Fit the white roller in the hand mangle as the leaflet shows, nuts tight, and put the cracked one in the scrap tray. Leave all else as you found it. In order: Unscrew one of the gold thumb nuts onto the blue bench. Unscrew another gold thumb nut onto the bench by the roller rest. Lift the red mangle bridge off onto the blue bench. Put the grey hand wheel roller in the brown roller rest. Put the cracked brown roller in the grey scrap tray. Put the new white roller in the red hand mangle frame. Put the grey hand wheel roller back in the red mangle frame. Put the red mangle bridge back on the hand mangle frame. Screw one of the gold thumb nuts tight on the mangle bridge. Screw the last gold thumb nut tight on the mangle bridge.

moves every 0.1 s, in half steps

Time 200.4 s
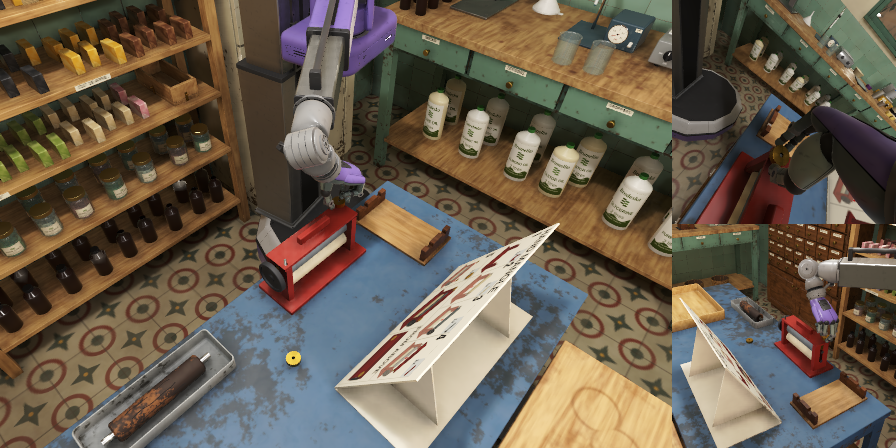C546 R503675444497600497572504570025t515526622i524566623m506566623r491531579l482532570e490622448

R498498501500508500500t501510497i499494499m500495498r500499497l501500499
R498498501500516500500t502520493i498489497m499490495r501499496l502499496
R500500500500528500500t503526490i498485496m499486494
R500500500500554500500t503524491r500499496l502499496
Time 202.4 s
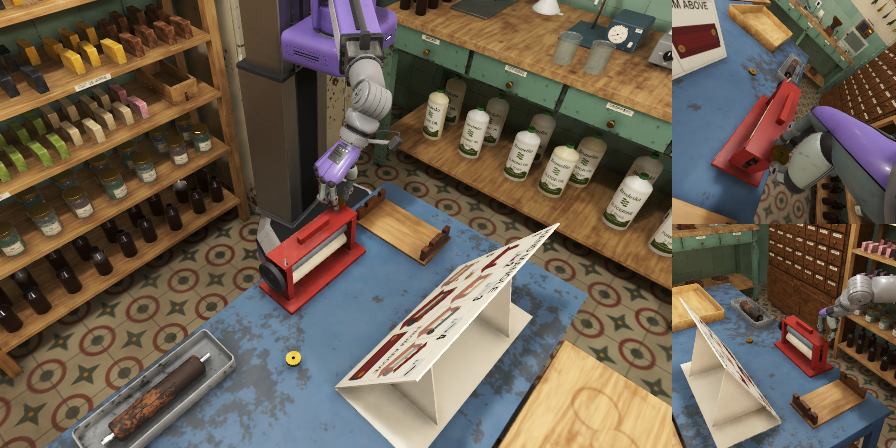C546 R503675444504600502420504441021t516529621i525565623m506565623r492528565l483531557e518621487

R499498503501612502500
R501498502501612502500
R501498502503612501500
R501498502503610501500
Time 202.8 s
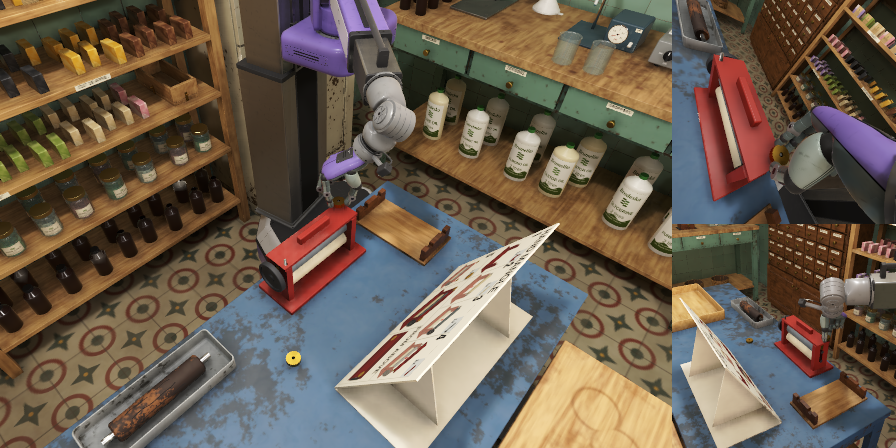C546 R503676444504600498402504518021t516528621i525564623m506565623r492528565l483531557e525622468

R500498500503612501500
R500498500503586501500
R500496500503542501500
R499498503502512499500
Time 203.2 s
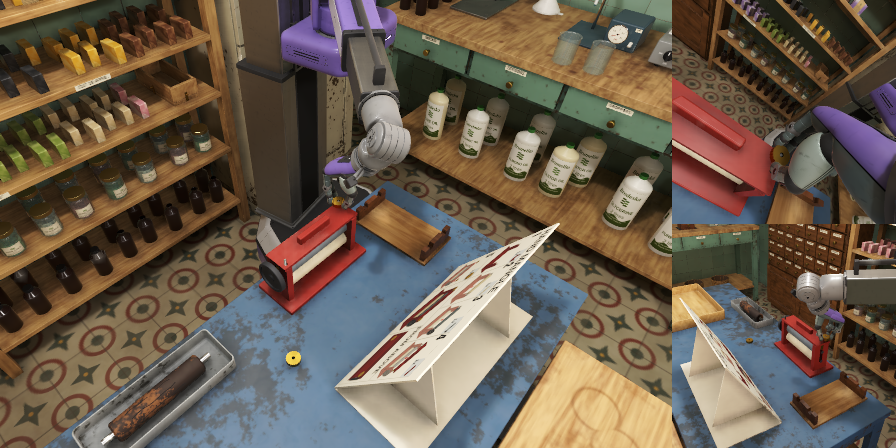C546 R503675444501600497429503570021t515529621i524564623m506565623r492528565l483531557e522622453

hold
hold
Rt502513496i498493498m500493497
Rt500501500i500501500m500501500r500500501l500500501
R501498502500498500500t500499500r500500501l500500501
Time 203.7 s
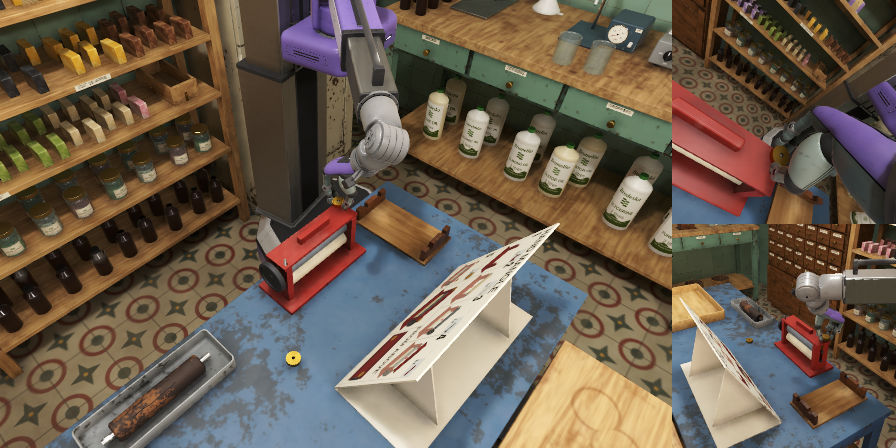C546 R503676444502600498430503571023t515527622i524565623m506565623r492528566l483531557e521622453

Ri500501500m500501500r500500499l500500499
R501498502500494500500m500501500r500500499l500500499
R500498500500482500500t500499500i500501500m500501500
R500498500500444500500t500496500i500505500m500505500r500500501l500500501
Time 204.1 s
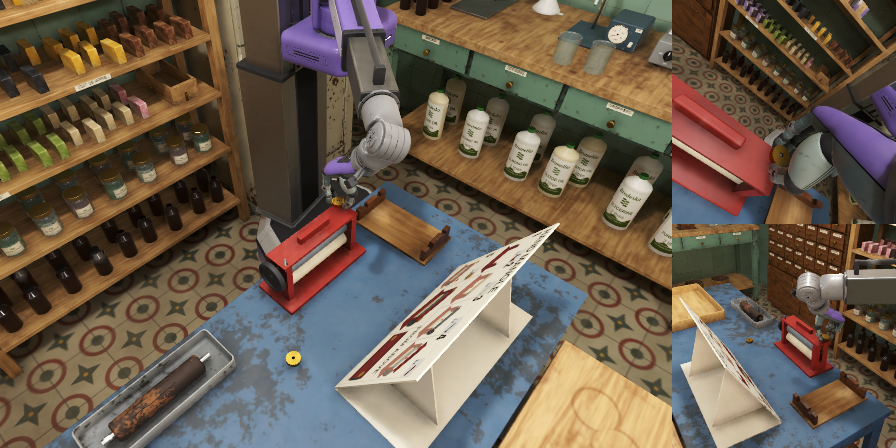C546 R503675444502600498425503566026t515526622i524567623m506567623r492528566l483531556e522622454

R501498502500408500500t500493500i500508500m500507500r500501505l500500506
R502498504500390500500t500495500i500506500l500499508
R501498502500386500500t500498500m500503500r500501504l499501507
R500498500500384500500t500501500i499500500r499501503l500500504
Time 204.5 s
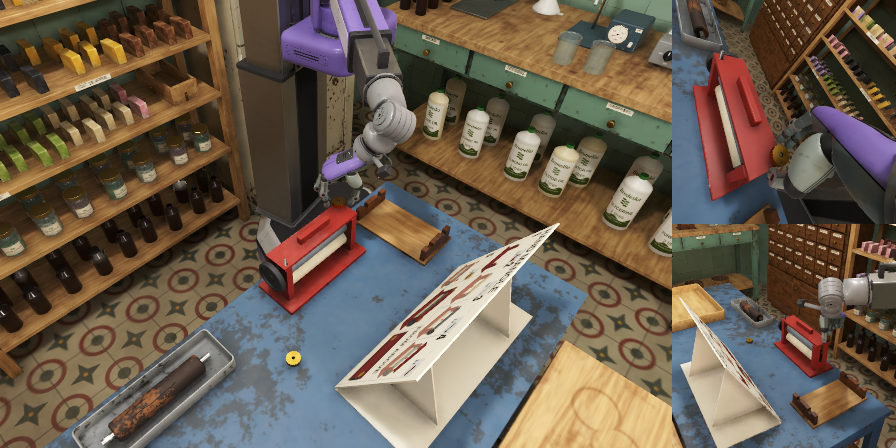C546 R503676444503600501400504497038t515520622i524574623m506574623r492529571l483530563e525622472

R501498502497386499500r499501503
R501498502497386499500r499501503l500501502
R501498502497384499500r500501503l500501503
R501498502497386499500r500501503
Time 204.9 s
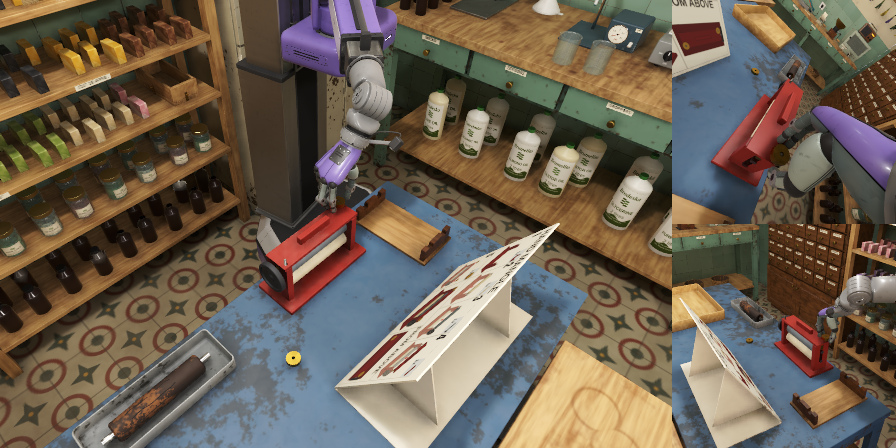C546 R503676444502600505436505423037t515522622i523573623m506574623r491530575l482531566e515621490

R501496502497390499500r500501503l500501502
R500496500496392497500l500501502
R497498499498396496500l500501503
R497498499499394498500l500500503
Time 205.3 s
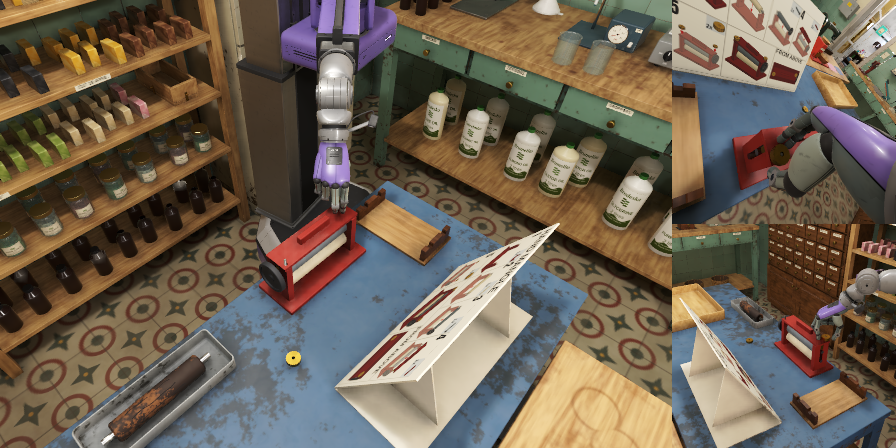C546 R503676444499600505509505401037t515522622i523573623m506574623r491531578l482532569e499621494

R500498500499388498500
R502498499500386496500
R502498499500384496500
R500498500501384497500
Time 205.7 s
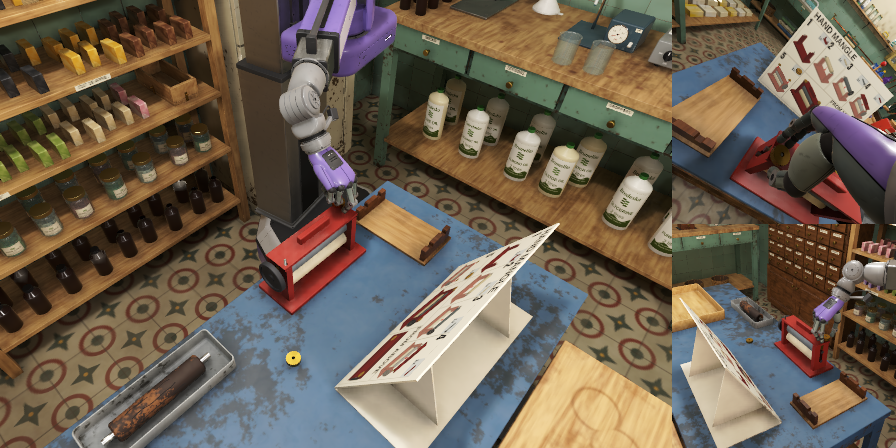C546 R503676444496600502580505440037t515522622i523573623m506574623r491531578l482532570e486621481

R500498500501384497500
R500496500503386496500
R502496499504384498500
R502498499502386499500
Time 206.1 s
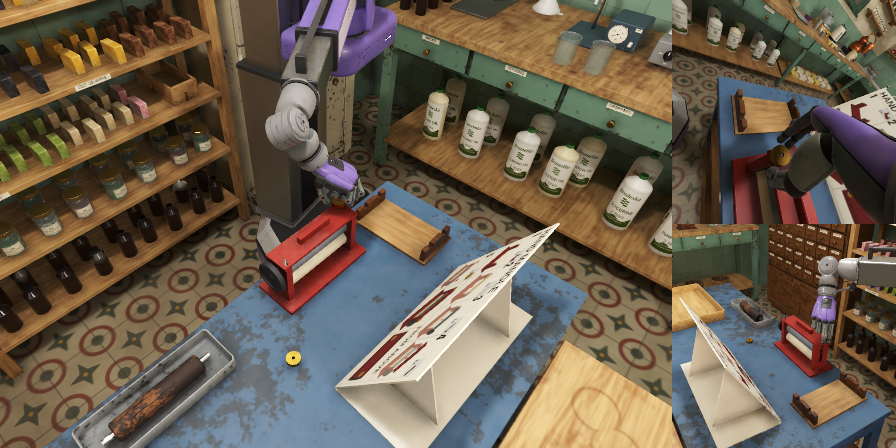C546 R503675444496600498595505530037t515522622i523573623m506574623r491531578l482532570e485622456

R500498500502386499500
R500498500504418500500
R502498499504464500500
hold
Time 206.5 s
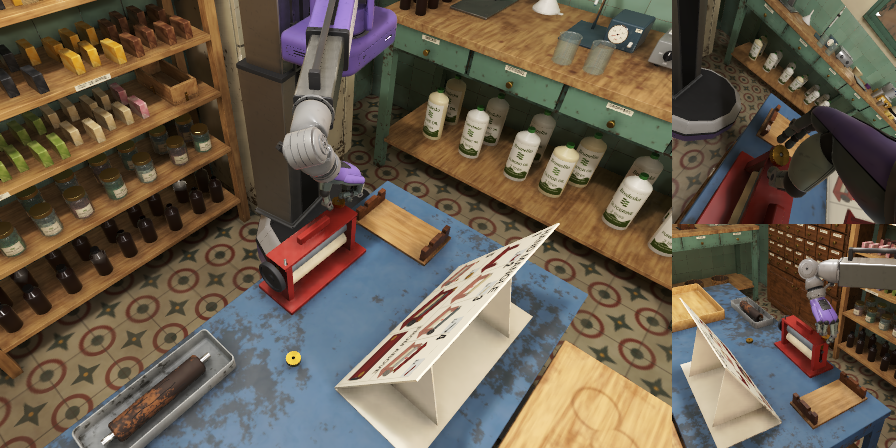C546 R503675444497600497572504570037t515522622i523573623m506574623r491531578l482532570e490622448

hold
Ri500499500m500498499
Rt500503500i500495500m500495499
Rt500504500i500494500m500494500
Rt500504500i500494500
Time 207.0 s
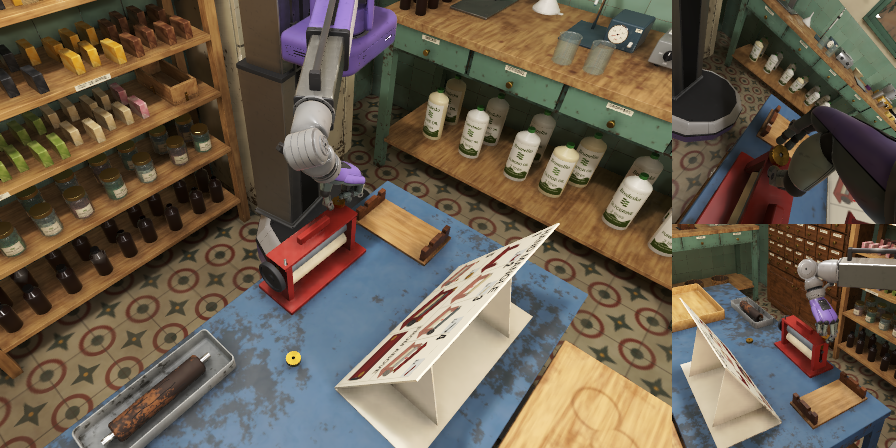C546 R503675444497600498571503570031t515524622i523569623m506570623r491531578l482532570e490622448

Rt500504500i500494500m500496500
R501498502500502500500i500494500m500495500
R501498502500506500500t500504501i500499500m500495500
R498500501498510501500t500499500i500499500m500499500
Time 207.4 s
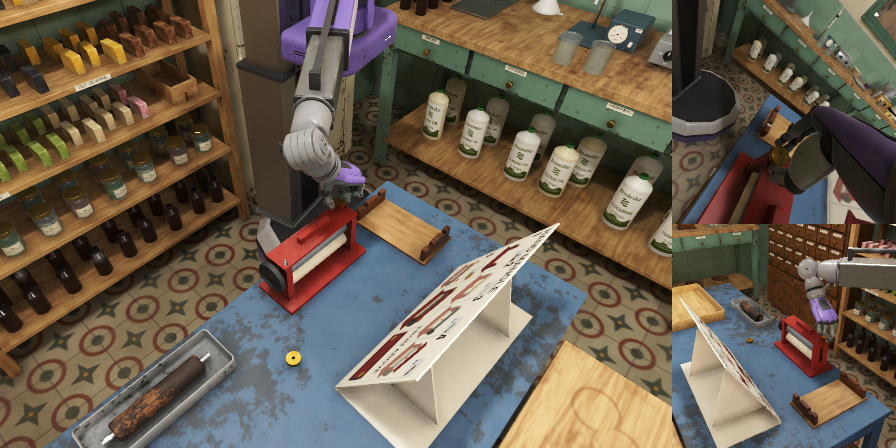C546 R503675444497600498573503568025t515526622i524566623m506566623r491532578l482532570e490622448

R498500501498520501500t501510497i499492499m500496498r500499498l501500499
R500500500500536500500t503520493i498486497m500490496r500499496l501499496
R500500500500568500500t504527490i498483496m499486494l502499496
R500498500498596501500t504526490m499486494r500499496l502499496
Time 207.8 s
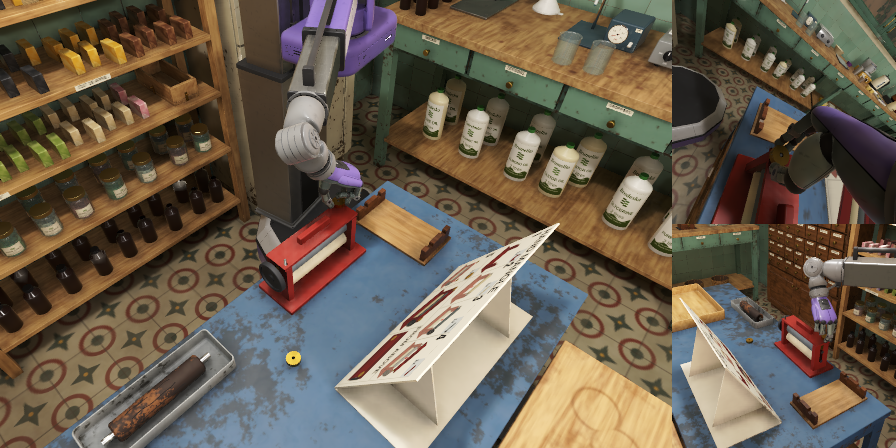C546 R503675444496600499590504544022t515528622i524564623m506565623r491531575l482531567e485622453

R500498500498608501500r500499496l502500496
R500498500497610499500r500499496l501499496
R498498501497612499500r500499496l501499496
R498498501497612499500r500499496l501499496
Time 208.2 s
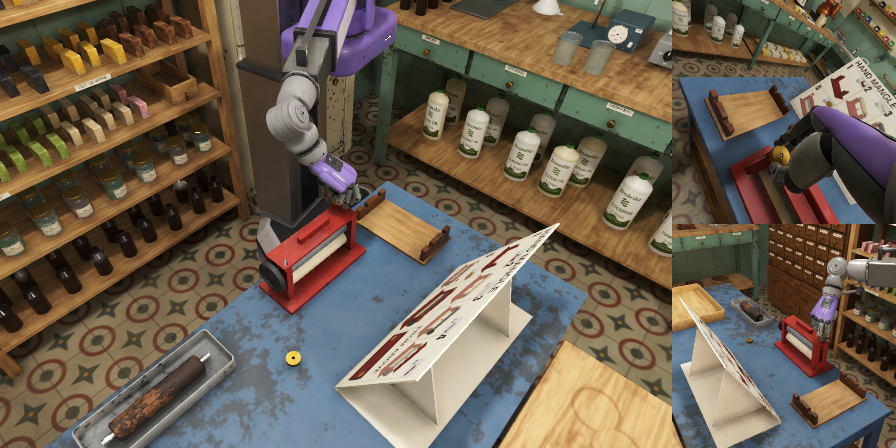C546 R503676444496600502594504467021t515528622i525563623m506565622r492529572l484530562e482622473

R498498501498612501500
R498498501498612501500r500499496
R499498503498612501500
R499498503497612504500r500500496l500501499
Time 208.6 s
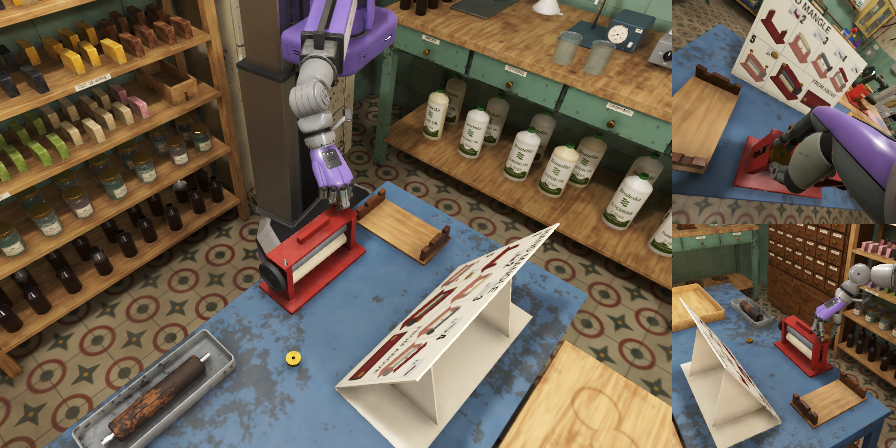C546 R503676444499600505539505408021t515528622i525563623m506565623r492528568l484530559e493621490

R499498503497608504500
R499498503499606503500
R499498503499608503500r500500496l500501499
R499498503499612503500
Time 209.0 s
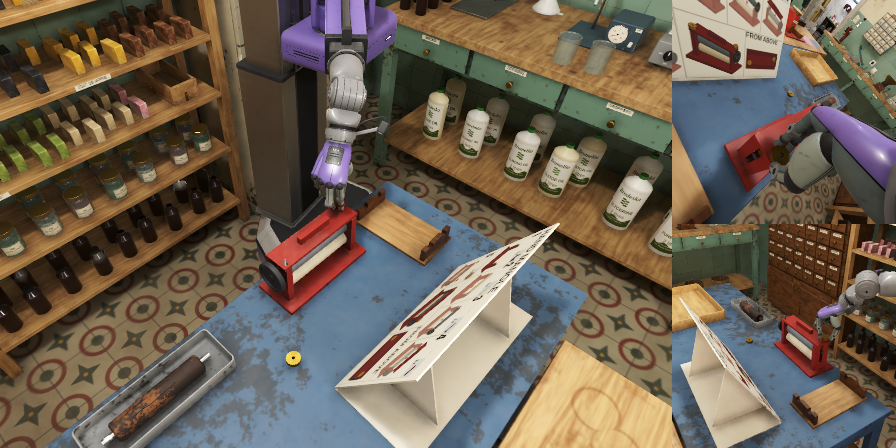C546 R503676444502600504461505408021t515528622i525563623m506565622r492529566l483531557e509621494

R499498503499612503500
R499498503499612503500
R499498503502612504500
R501498502502612504500
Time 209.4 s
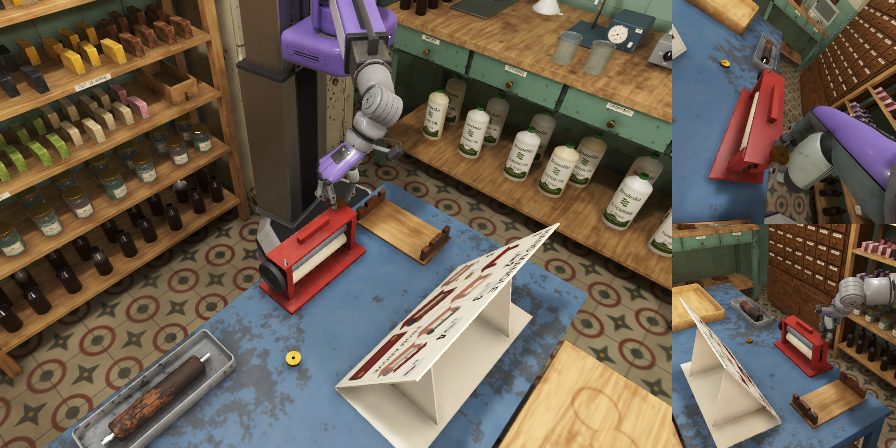C546 R503676444504600501406504466021t516528622i525563623m506564622r492529564l483531556e522621481

R501498502501610502500
R501498502502612499500
R501498502502612499500
R501498502503606501500
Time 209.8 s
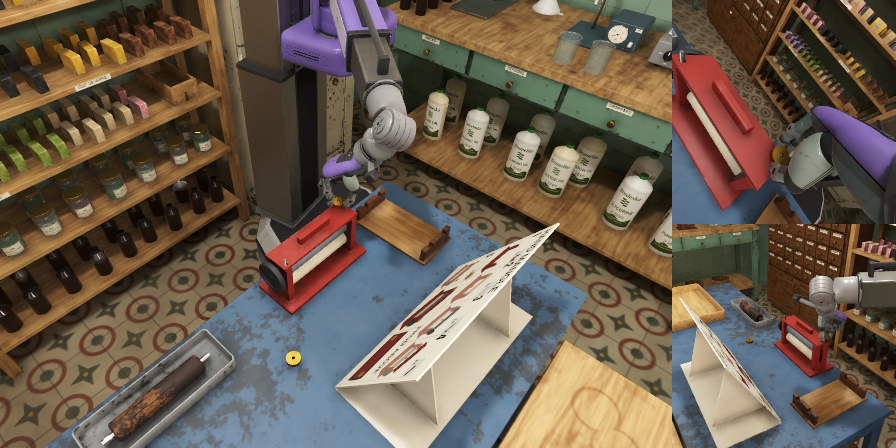C546 R503676444503600497416504555021t515528622i525563623m506564622r492529564l483531556e523622456

R501496502503570501500
R501496502504526498500t503526489i496485496m500489495
hold
Rt503519493i497489497m500492497
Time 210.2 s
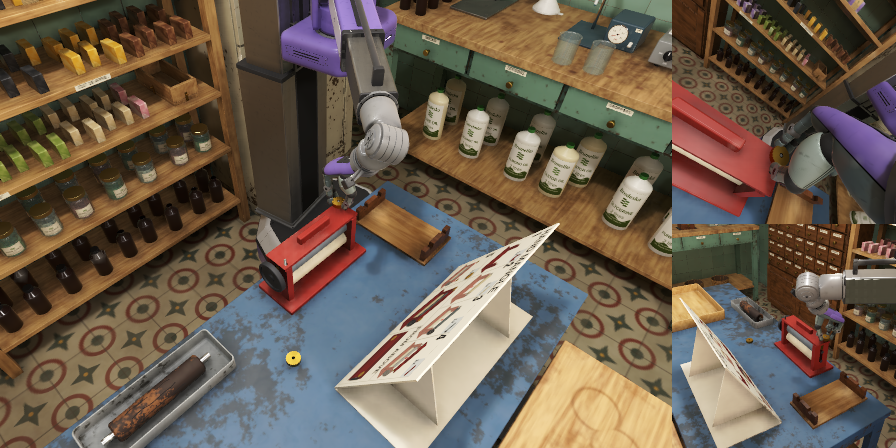C546 R503676444502600498430503571021t515528622i524563623m506565622r492529564l483531556e521622453

Rt502516495i498491498m500494498
Rt501506498i500496499m500498499r500500499
Rt499500500i501500500m500501500r501500500
R501498502500498500500r499500500
Rt499500500i499501500r499500500
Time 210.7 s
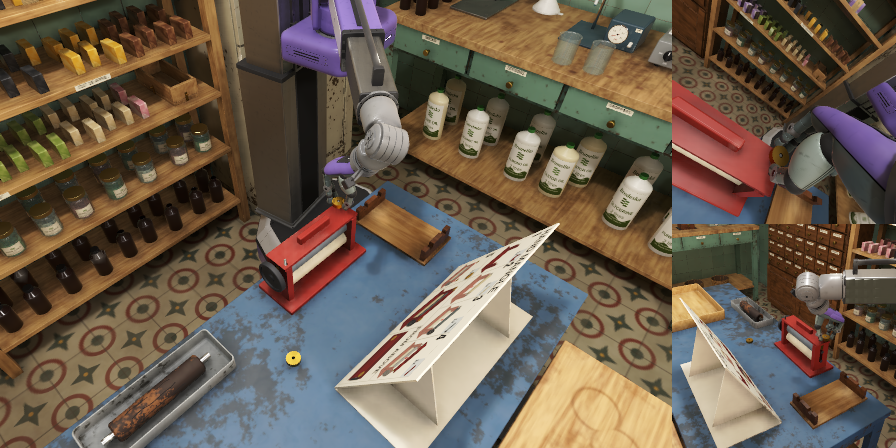C546 R503675444502600498429503571025t515526622i525565623m506566623r492529565l483531556e521622453

R501498502500494500500t500500499i499501500m500501500
R501498502500484500500t500498500i499503500m500503500
R500498500500448500500t500494500i499507500m500507500r500500503l500500502
R500500500499408498500i499510499m500507500l500499506
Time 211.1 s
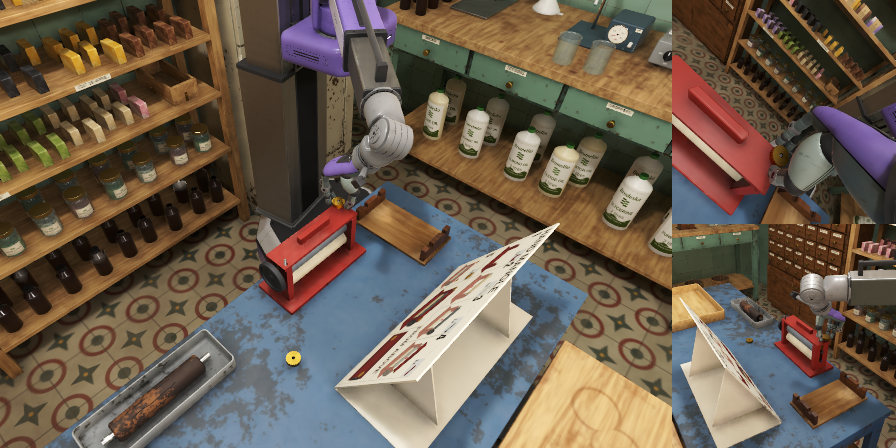C546 R503676443503600499413503549033t515522622i524570623m506571623r492528566l483531557e523622456

R501500502497386499500t500497500i500506499m500504500r500502509l500499508
R501498502498384501500i500502500l500500506
R501496502498382501500t500501500r500501505l500501504
R501498502498380501500r500501503l500500503
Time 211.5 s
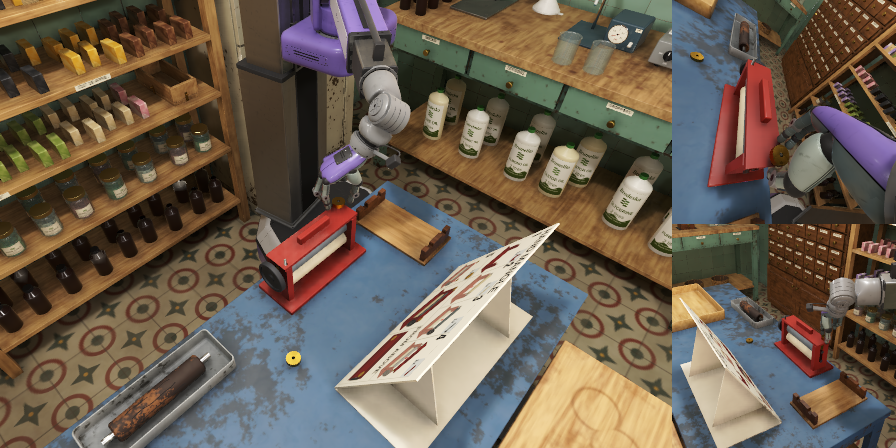C546 R503676444504600502406504467038t515521622i523574623m506573623r492530574l483531564e523622477

R501498502498382501500r500501504l499502506
R501498502497382499500
R501498502497386499500l500502504
R498496501497390499500
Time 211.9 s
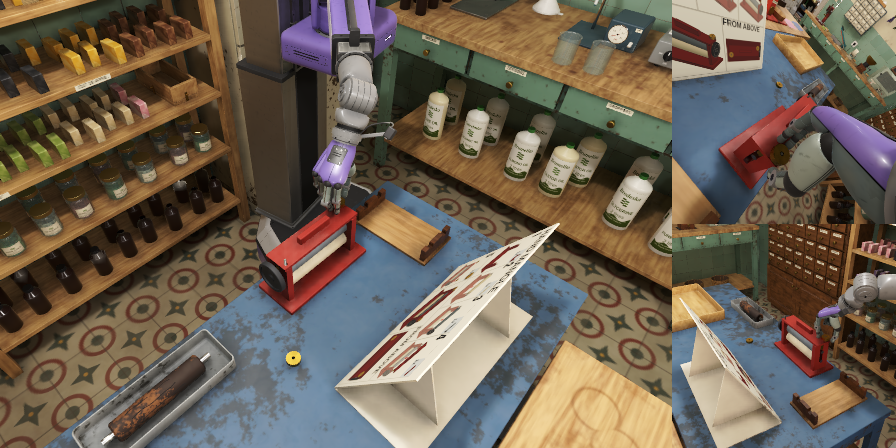C546 R503676444500600505463505407037t515521622i523574623m506573623r492531578l482533570e511621493

R498498501498394496500
R498498501498394496500l500500501
R500498500496390497500
R499498498499386498500
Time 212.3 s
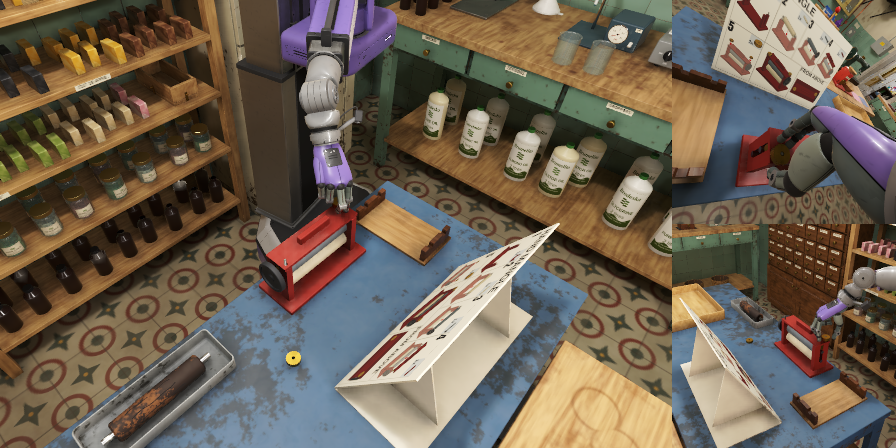C546 R503676444497600504541505409037t515521622i523574623m506573623r492531578l482533570e495621492

R499498498499384498500
R500496500500382496500
R500496500501382497500
R502498499501382497500
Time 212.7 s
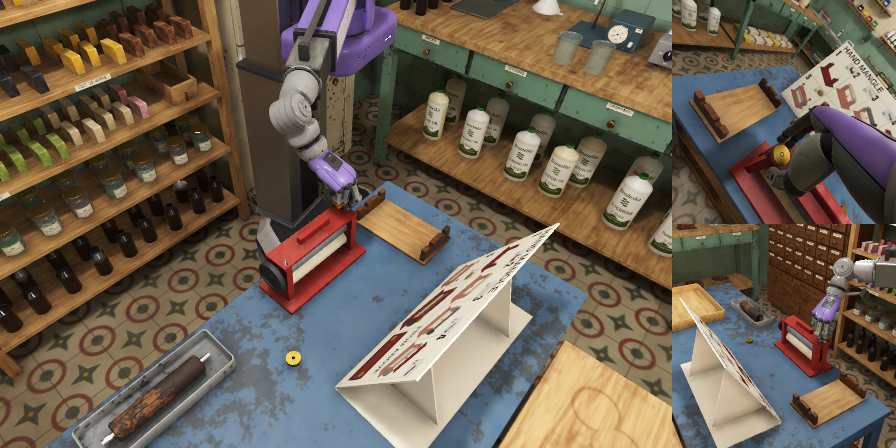C546 R503676444495600500596505471037t515521622i523574623m506573623r492531578l482532570e483621476

R502498499503382496500
R500498500504382498500
R500498500503382501500
R500498500503382501500
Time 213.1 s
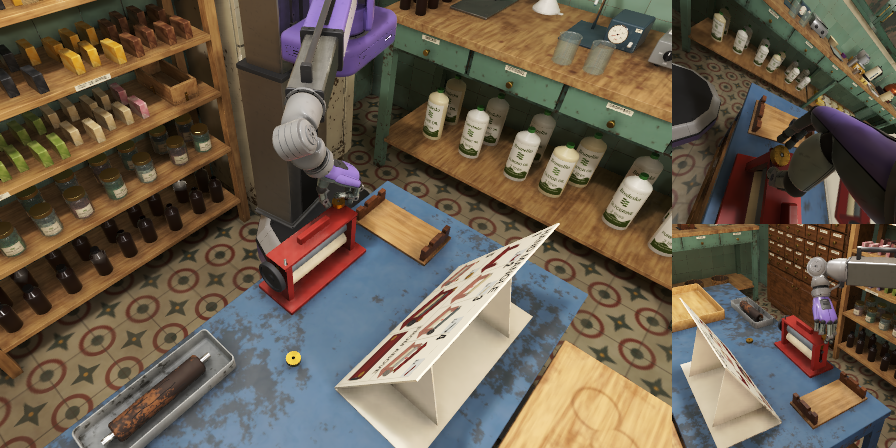C546 R503676444496600497584505554037t515521622i523574623m506573623r492531578l482532570e485622454

R502498499504410498500
R502498499504454498500
hold
hold
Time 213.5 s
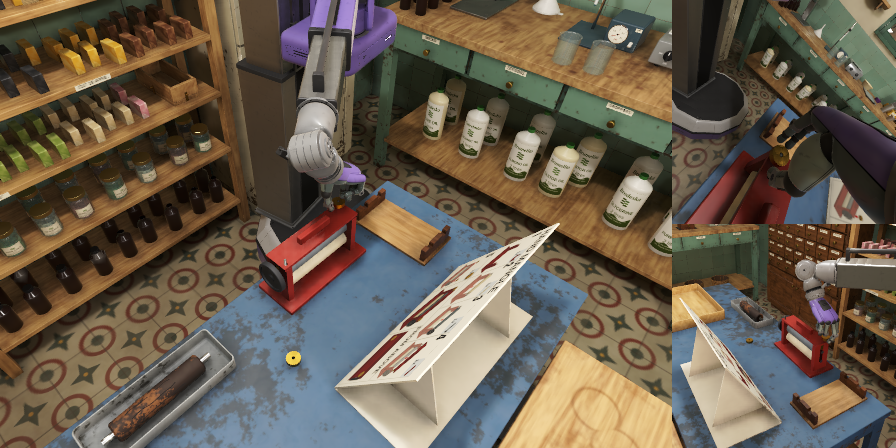C546 R503676444498600497563503577037t515521622i523574623m506573623r492531578l482532570e492622446

hold
Rt500504500i500494500m500497500
Rt500505500i500492500m500495500
Rt500505500i500492500
Rt500504500i500492499m500495500
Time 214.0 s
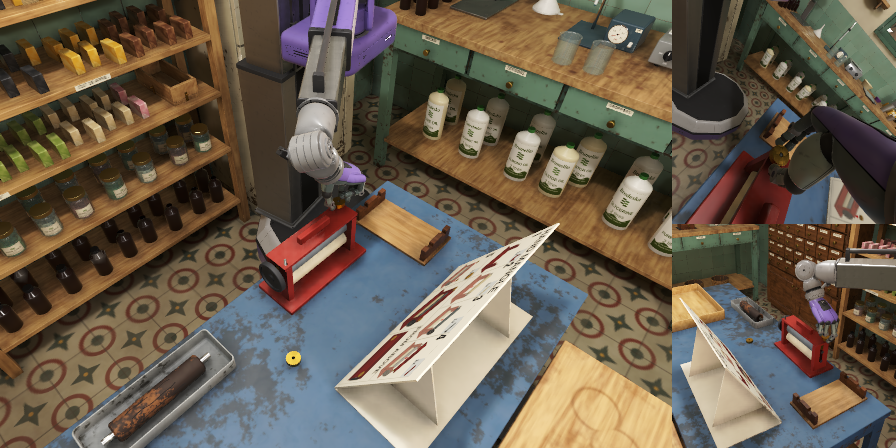C546 R503676444498600498563503577027t515526622i524567623m506569623r492531578l482532570e492622446

R501498502501502502500t500504500i500496499m500495500
Rt500501500i500498500
R500498500500504500500i500498500m501500500
R500500500498510501500t501506498i499495499m500498499r500500498l500500499
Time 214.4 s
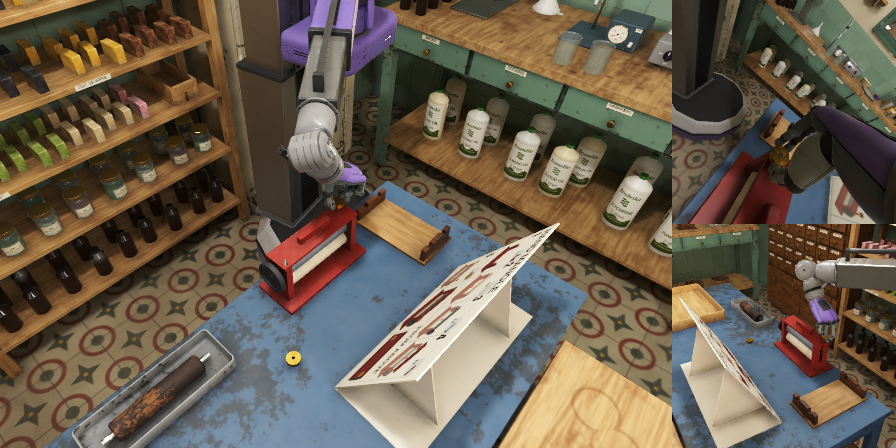C546 R503675444497600498566503575025t515526622i524566623m506567623r492531578l482532570e492622446

R501500502498522501500t501512497i499492499m500495498r500499496l501499496
R501498502500536500500
R500498500499566498500t502512497i499492499m500494498r500499496l502499496
R500500500497594499500t502512496m500494498r500499496l502500496
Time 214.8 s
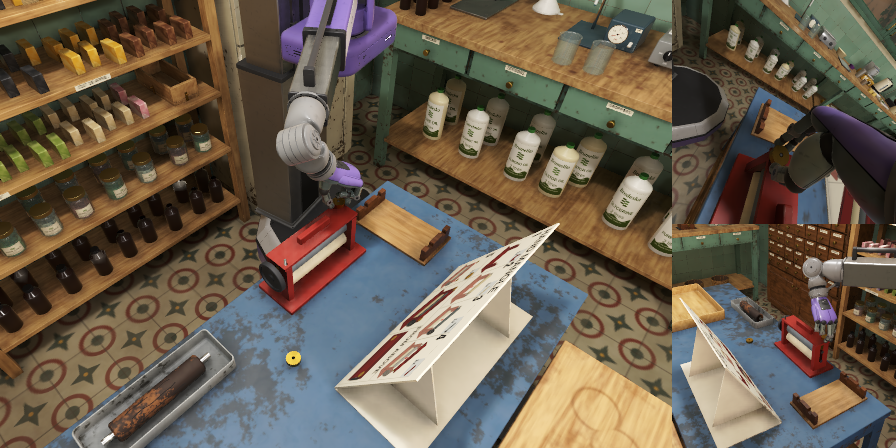C546 R503676444496600499589504546022t514528622i524565623m506566623r492530574l483531566e487622451

R500498500498610501500t502513496i498492498m500493498r500499496l501500496
R500498500500610500500t503514496i498491498r500499496l501499496
R500498500497610499500r500499496l500499496
R501498502497612499500r500499496l500500496
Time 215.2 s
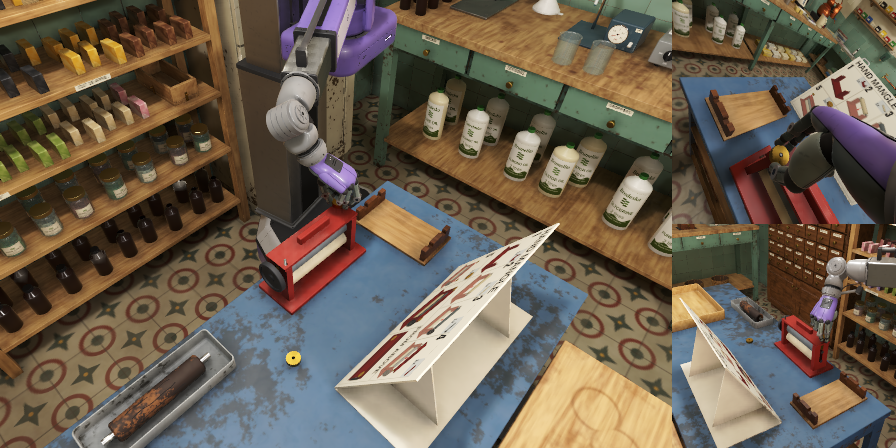C546 R503676444496600502594504467022t515528622i524565623m506565623r492529570l483531560e482622470

R499498503498612501500r500499496l500500497
R499498503498610501500r500499496l500500498
R501498502497612504500
R501498502497610504500r500500497l501500499
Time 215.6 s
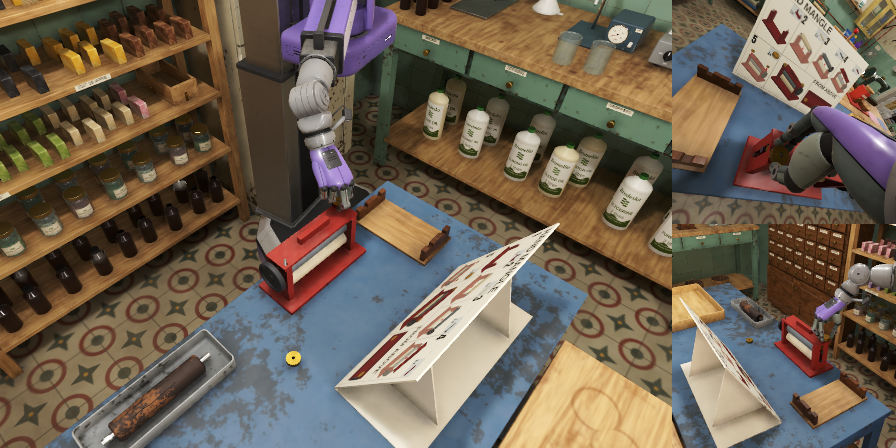C546 R503676444499600505540505408022t515528622i524565623m506566623r492528566l483531558e491621488

R501498502497610504500
R501498502496606502500
R501498502499608503500
R499498503499610503500
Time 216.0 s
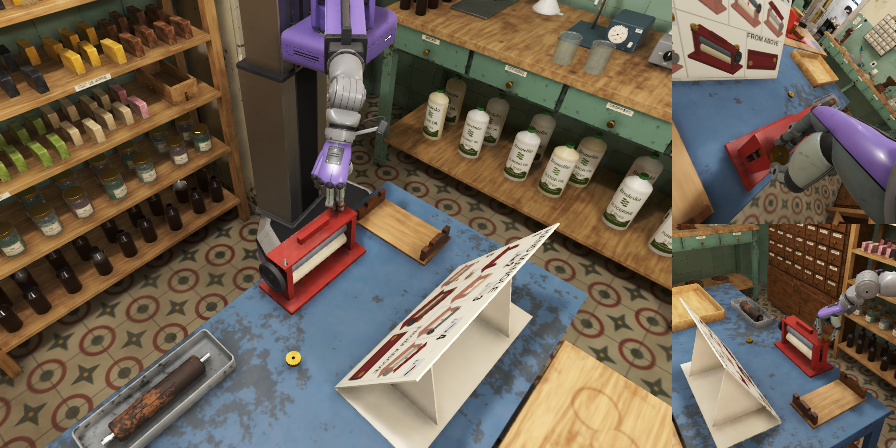C546 R503676444502600504462505408022t514529622i524565623m507566623r492528565l484531557e506621494

R499498503500612504500
R499498503500612504500
R499498503502612504500t505513496m499491497r499501498
R499498503501610502500t508513496
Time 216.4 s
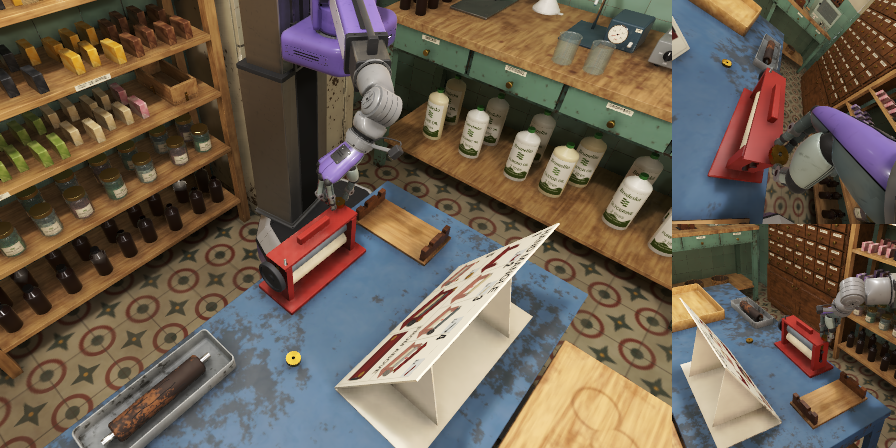C546 R503676444504600501407504464022t512529622i525565623m506565623r492528565l484531557e521621484

R502498499501612502500
R501498502501608502500
R502498499503570501500t509514496i498490498m500495498l500500501
R502498499503530501500t508512496i498491498m500496498
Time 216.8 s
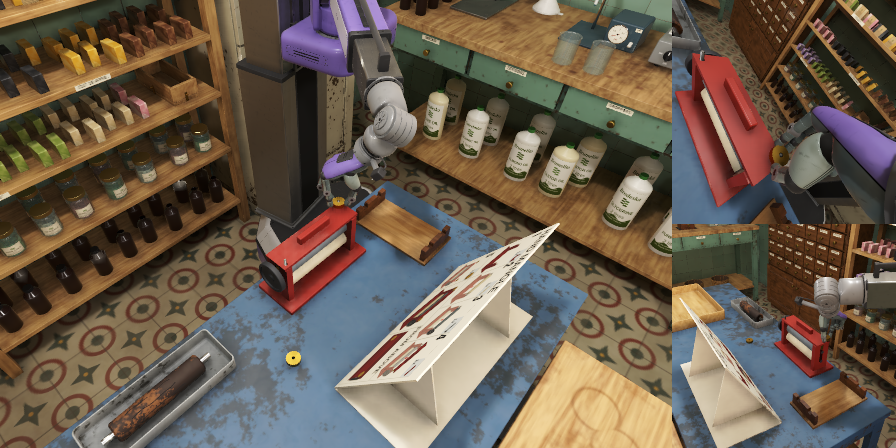C546 R503676444503600499403503525022t513528622i525565623m506566623r492529565l483531557e525622467

R501498502503506501500t508514496m500494498
hold
Rt507516495i497489498m500492497
Rt508523491i497485496m499488495
R501498502500502500500t508524491
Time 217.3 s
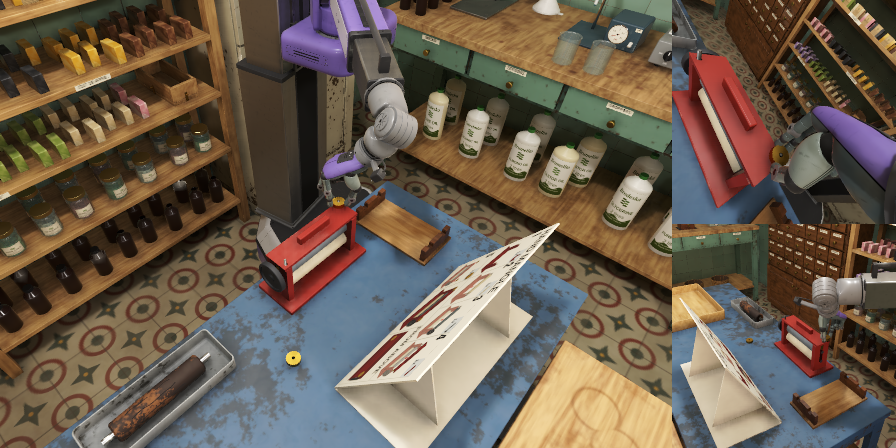C546 R503676444503600499403503525022t514528622i525564623m506565623r492529564l483531557e526622465

R501498502500506500500m499488495
R501498502500510500500
R501498502500520500500
R501498502500534500500t509524490
